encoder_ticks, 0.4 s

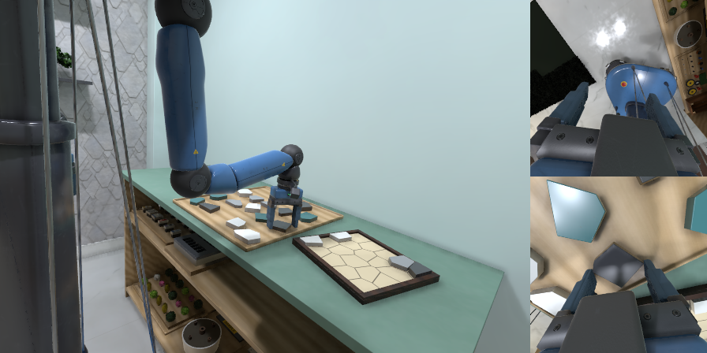R joints 58 -1 107 0 -106 -76, 263 -512 787, 0 0 -100, 30 -95 0, 79. L joints 2 -17 127 0 -111 -2, 321 225 817, 0 0 -100, 0 -100 0, 94. Torso joints 657. Base. Camera -563 -367 1133, 97 -8 -23, -6 -99 11
2711,2039,3266,2049,842,1186,79,2074,1858,3498,2048,788,2022,94,657,0,0,2048

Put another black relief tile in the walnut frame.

2742,2088,3273,2050,784,1099,70,2072,1858,3498,2048,788,2023,94,657,0,0,2048
